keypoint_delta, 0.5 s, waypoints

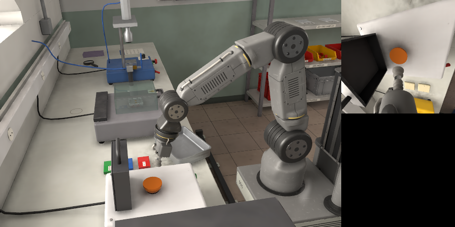R -59 576 766, -27 96 -6, 93 28 23, 40. Camera 791, -2 47 88, 100 3 0

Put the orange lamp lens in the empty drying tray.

R448562488601526523527493505
